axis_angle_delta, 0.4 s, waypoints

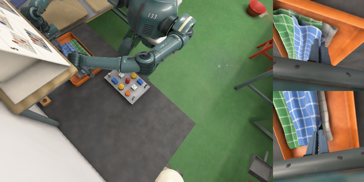R 479 -298 45, -9 35 -93, 98 -13 -14, 4. L 504 -112 47, -16 -33 -93, 98 -11 -13, 3. Base. Camera 691 309 800, -37 -11 -92, -62 77 16

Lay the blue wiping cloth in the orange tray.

right position: 1.2 -0.2 -1.5; rotation: 0.30 0.95 -0.04 1.6; gripper: 0.4
left position: 1.1 0.0 -1.5; rotation: 0.11 0.99 0.04 1.7; gripper: 0.4
base: 0.0 0.0 0.0
